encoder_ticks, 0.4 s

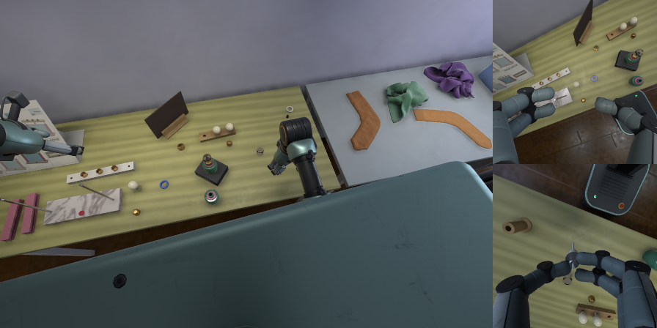R joints -6 -3 107 -3 -101 -111, 382 -222 189, 0 0 -100, -34 94 0, 4, tips 0 -13 129, 12 10 131, -12 7 130. L joints 8 59 132 58 -96 95, 462 341 475, 42 -4 -91, -47 -86 -18, 49, tips 0 34 129, 12 -32 131, -12 -32 131. Torso joints 945. Base. Camera 112 -13 904, 40 -11 -91, -26 -97 0
1976,2013,3271,2015,897,786,4,0,-13,129,12,10,131,-12,7,130,2144,2719,3553,2706,960,3135,49,0,34,129,12,-32,131,-12,-32,131,945,0,0,2048

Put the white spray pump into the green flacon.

1975,2014,3271,2016,897,786,1,0,-11,128,12,7,129,-12,7,130,2145,2716,3555,2704,956,3134,49,0,33,129,12,-32,131,-12,-32,130,945,10,117,2082
